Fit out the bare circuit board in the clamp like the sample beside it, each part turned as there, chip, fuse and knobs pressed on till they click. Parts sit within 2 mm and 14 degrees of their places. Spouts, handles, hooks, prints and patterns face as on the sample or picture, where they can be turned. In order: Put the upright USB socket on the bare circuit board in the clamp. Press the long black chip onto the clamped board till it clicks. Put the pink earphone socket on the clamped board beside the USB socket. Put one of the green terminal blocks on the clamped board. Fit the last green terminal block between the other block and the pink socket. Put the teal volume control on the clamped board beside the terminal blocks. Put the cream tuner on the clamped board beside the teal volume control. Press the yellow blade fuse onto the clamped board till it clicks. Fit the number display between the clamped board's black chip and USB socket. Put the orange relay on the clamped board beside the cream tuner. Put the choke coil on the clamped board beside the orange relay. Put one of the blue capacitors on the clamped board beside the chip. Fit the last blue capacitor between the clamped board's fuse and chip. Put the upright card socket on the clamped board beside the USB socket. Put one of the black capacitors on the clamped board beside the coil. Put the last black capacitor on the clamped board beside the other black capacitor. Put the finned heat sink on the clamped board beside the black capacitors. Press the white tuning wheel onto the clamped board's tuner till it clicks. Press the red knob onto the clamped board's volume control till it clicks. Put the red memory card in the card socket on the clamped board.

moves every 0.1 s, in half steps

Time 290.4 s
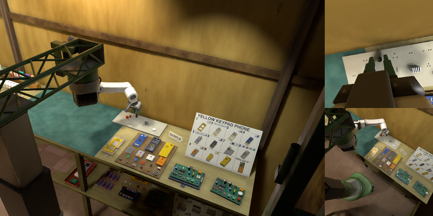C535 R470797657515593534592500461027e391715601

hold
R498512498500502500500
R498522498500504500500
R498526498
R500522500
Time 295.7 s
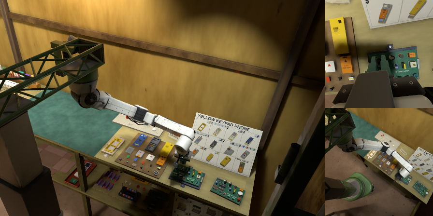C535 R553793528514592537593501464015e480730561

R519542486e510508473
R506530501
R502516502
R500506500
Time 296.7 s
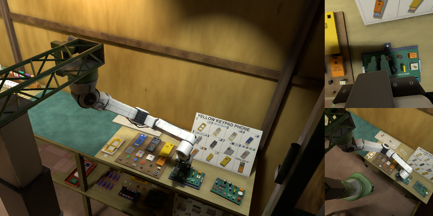C535 R554800527514592537593500464015e481732557

R500508500
R500506500
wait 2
R500500500500500500510
R500500500500500500504
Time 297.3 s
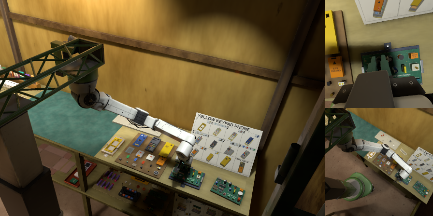C535 R554801527514592537593500464015e481732557

hold
hold
hold
hold
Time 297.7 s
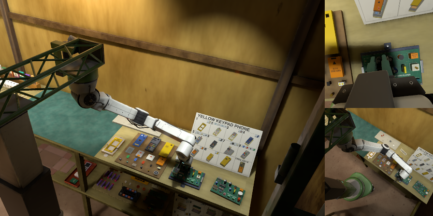C535 R554801527514592537593500464019e481732557

hold
hold
R498480500
R494460503498500500517
R476452522498500502500
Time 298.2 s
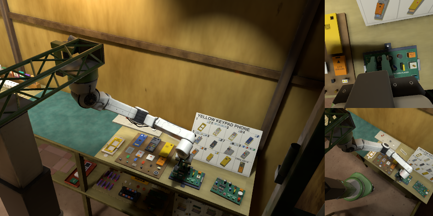C535 R553796528514592536593499464019e481731558

R452458544496500502500e459500561
R432474562494502501500e435508575
R423488574494502503500e421514575
R423496580494500503500e414514571
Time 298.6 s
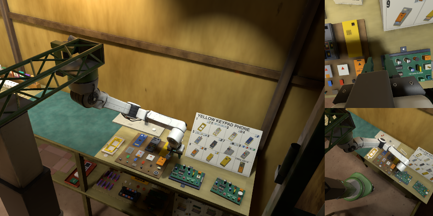C535 R539791541513594532593499463036e469733573

R428498584494500503500e412508565
R436500591496500504500e413502559
R444500595496500504500e415496553
R447500598494500503500e417492549
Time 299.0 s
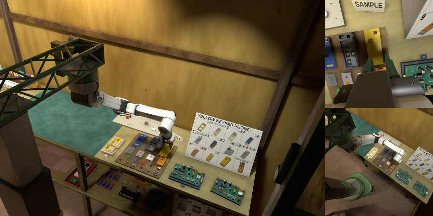C535 R526791561512595528593500463036e450734585

R449500600494500503500e418488545
R449500602494500503500e422486539
R451500600494502503500e425484534
R451500600494502503500e427482528
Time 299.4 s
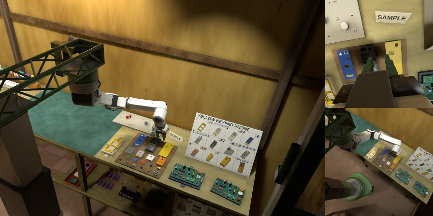C535 R516791582510597524592500462036e433731594

R451500600496500504500e432482524
R449500600496500504500e436482521
R449500598494500503500e442482517
R451498600494500501500e446478515
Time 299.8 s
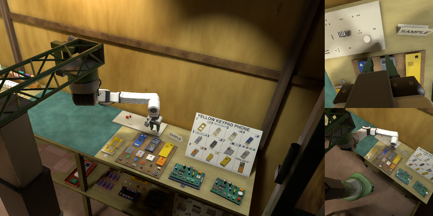C535 R506791603508598519592500462036e420727598

R451500600494500501500e453480514
R451500600494502501500e461480513
R451502598494502503500
R456506593
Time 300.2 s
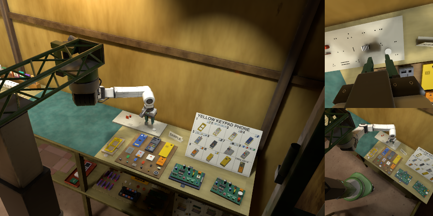C535 R497792621507599515592500461036e411723601

R459516581496500502500
R473526554496500502500
R485530529
R495526508
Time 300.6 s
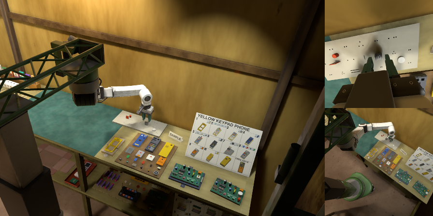C535 R491797634505599513592500461036e410723601

R498514502
R500504500
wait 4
R500500498
hold
hold
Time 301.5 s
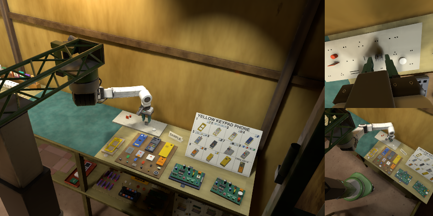C535 R490798634505599513592500461036e410724600

hold
R500516500
R500532500e508508495
R500530498e508506497
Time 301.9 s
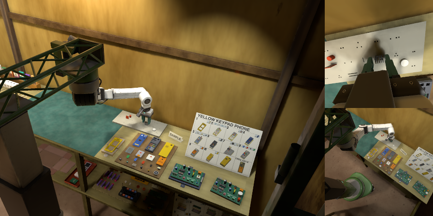C535 R490803634505599513592500461036e411725600

R500514500
hold
R500500500
R500500500500500500484
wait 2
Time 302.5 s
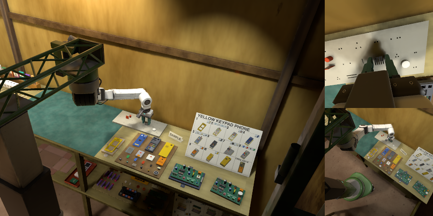C535 R490804634505599513592500461036e411725599

R500498498
hold
hold
R500500500500500500494
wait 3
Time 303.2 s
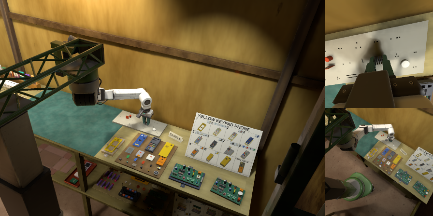C535 R490804634505599513592500461023e411725599

R500480500
R502458496
R510434479
R520428456
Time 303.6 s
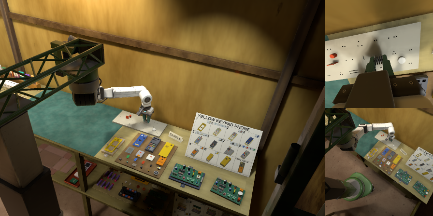C535 R491796632506599513592500461023e410723601

R532444432e509486509
R542472413e524496504
R549490402
R549498400
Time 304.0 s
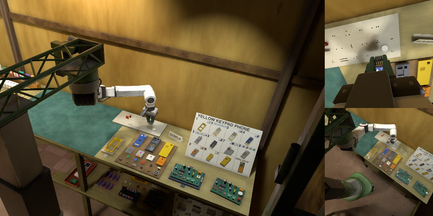C535 R498788618506599513592500461023e414722602

R549500398
R547500400
R547500400e555512489
R549500400
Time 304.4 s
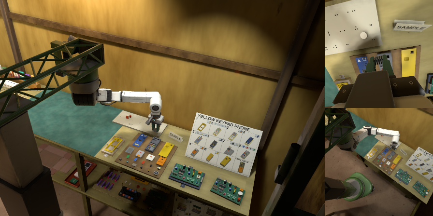C535 R509788594505599513592500461023e424726599

R549498402
R547500400
R547500400e569512474
R549500402e573508472
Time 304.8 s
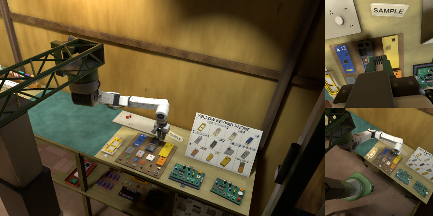C535 R519788573505599513592500461023e438729594

R549498402
R547500400
R551498402
R554500404e580500453
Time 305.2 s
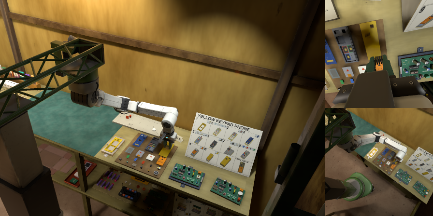C535 R530788552505599513592500461023e454731585

R562500409e585492449
R566504415e581490445
R558520429
R549538446500502498500
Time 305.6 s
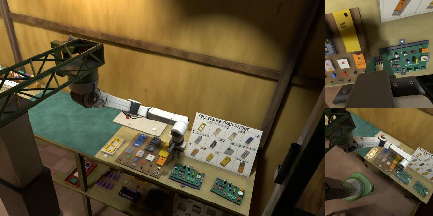C535 R542790535505599513592501461023e471730574

R529544468
R513542489
R502530498
R500516500
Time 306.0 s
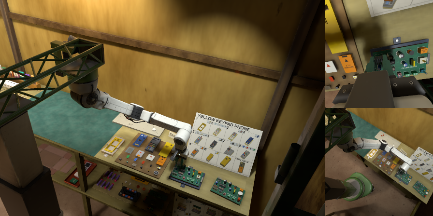C535 R546799530506599513592500460023e474732568

hold
hold
hold
R500500500
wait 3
R500502500
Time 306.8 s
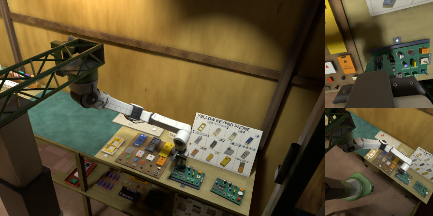C535 R546799530506599513592500460023e473732568

R500506500
R500508500
R500510500
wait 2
R498504500
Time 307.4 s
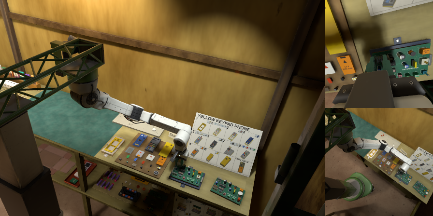C535 R546800531506599513592500460023e473733567

R498500502
R498498502
R500498500
hold
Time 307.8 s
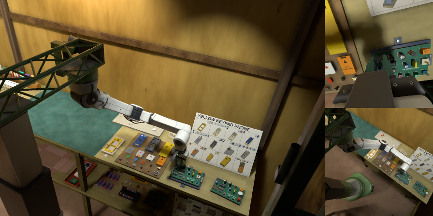C535 R546800531506599513592500460023e473733568

R500502500
R500506500
R500508500
hold
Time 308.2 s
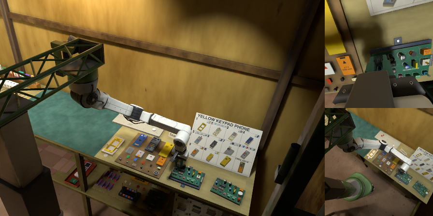C535 R546801531506599513592500460023e473733567

hold
hold
R500500500500500500510
R500500500500500500504
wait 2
